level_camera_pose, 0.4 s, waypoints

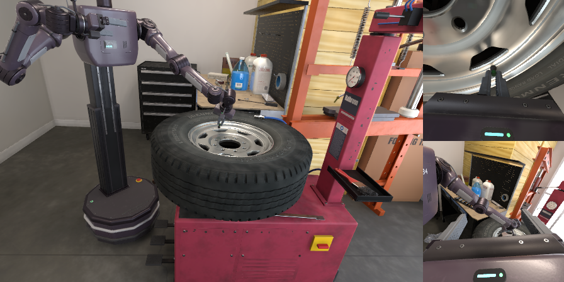R -382 23 1050, 67 7 74, 71 -34 -62, 110. L 84 489 1287, -13 87 48, -93 -27 24, 9. Camera 1398, 3 43 90, 100 -6 0
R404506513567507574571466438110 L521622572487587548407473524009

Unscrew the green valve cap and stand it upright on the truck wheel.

R404506512 L520622572486586548413513452000
